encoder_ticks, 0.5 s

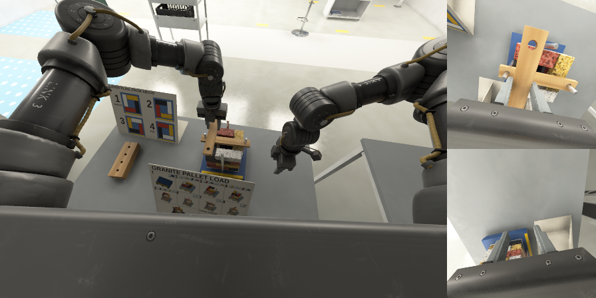R joints 96 28 -115 131 -69 -10 106, 382 -198 256, 0 0 -100, -99 11 0, 50. L joints 100 5 -114 86 -68 12 -15, 541 64 287, -1 1 -100, -11 -99 -1, 35. Torso joints 916. Base. Camera 119 4 797, 52 2 -86, 4 -100 0
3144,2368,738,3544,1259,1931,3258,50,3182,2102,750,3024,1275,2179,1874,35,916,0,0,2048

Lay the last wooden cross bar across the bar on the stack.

3144,2368,738,3544,1259,1931,3259,50,3161,2010,754,2927,1270,2195,1885,0,916,0,0,2048
